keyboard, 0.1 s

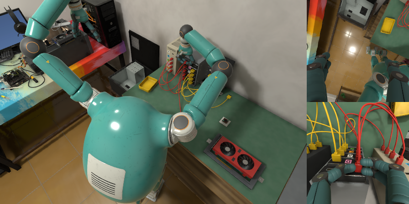R 176 746 896, 9 99 9, -78 2 62, 9, tips 0 -13 129, 12 13 130, -12 14 131. L -371 501 844, 0 100 0, 91 0 -41, 126, tips 0 75 145, 12 -74 147, -12 -74 147. Base. Camera 1722, -3 79 62, 100 4 0

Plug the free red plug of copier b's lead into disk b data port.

R> x9
